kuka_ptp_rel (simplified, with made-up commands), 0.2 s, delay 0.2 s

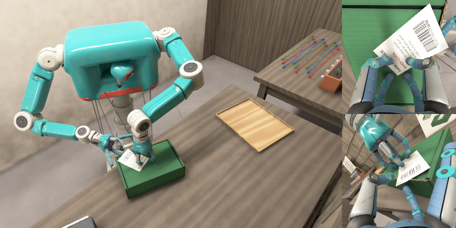R joints 19 39 -56 113 141 11 70, 413 -34 865, 61 79 -8, 2 -12 -99, 29, tips 0 -21 123, 96 0 109, 0 21 123, -96 0 108. L joints 87 24 -86 77 -90 75 -57, 488 35 871, 2 -2 -100, -60 -80 0, 40, tips 0 27 123, 26 0 123, 0 -26 123, -26 0 123. Torso joints 438. Base. Camera 1105 -14 1676, -71 20 -67, 29 96 -2

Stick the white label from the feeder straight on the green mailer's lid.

R: GRIP(27.8)
R: SET_thumb({thumb_x 0.0, thumb_y 2.0, thumb_z 0.0})
R: SET_middle({middle_x 0.0, middle_y -1.7, middle_z -0.1})
L: GRIP(42.2)
L: SET_ring({ring_x -1.0, ring_y 0.0, ring_z 0.6})
